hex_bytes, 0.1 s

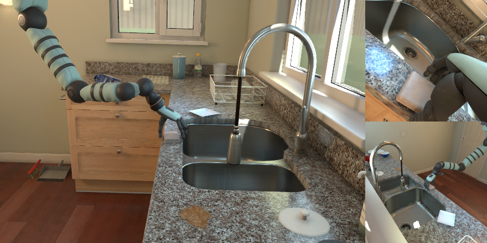R -33 461 1291, 0 100 0, 100 0 9, 79, tips 15 0 124, 25 94 125, 5 94 125, -15 94 122, -38 93 108. Base. Camera 1394, 1 30 96, 100 -3 0

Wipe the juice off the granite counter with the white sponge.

8008008008008008002DD800800800800800800800800800800800800800800800800800800
